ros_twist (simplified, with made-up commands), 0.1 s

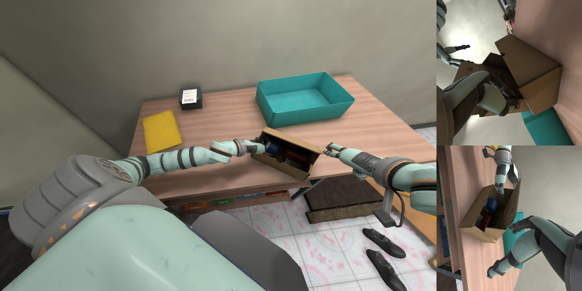R 450 -128 980, 47 -15 -87, 40 92 5, 81, tips 13 -11 103, 18 89 104, 3 89 105. L 489 109 889, 94 4 -33, -7 99 -8, 0, tips 12 -26 104, 17 -35 103, 4 -40 102. Base. Head 33 50. Camera 116 41 1364, 45 35 -82, 54 -84 -7

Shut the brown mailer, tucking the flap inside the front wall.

right_twist: {linear: {x: 0.067, y: 0.138, z: 0.106}, angular: {x: 0.35, y: 0.76, z: -0.63}}
right_gripper: {position: 0.081}
right_thumb: {thumb_x: 0.000, thumb_y: 0.000, thumb_z: 0.000}
right_index: {index_x: 0.000, index_y: 0.000, index_z: 0.000}
right_middle: {middle_x: 0.000, middle_y: 0.000, middle_z: 0.000}
left_twist: {linear: {x: 0.001, y: 0.004, z: -0.001}, angular: {x: 0.00, y: 0.00, z: 0.00}}
left_gripper: {position: 0.000}
left_thumb: {thumb_x: 0.018, thumb_y: -0.024, thumb_z: -0.007}
left_index: {index_x: 0.000, index_y: 0.000, index_z: 0.000}
left_middle: {middle_x: 0.000, middle_y: 0.019, middle_z: 0.000}
cmd_vel: {linear: {x: 0.000, y: 0.000}, angular: {z: 0.00}}
head: {pan: 0.00, tilt: 0.00}
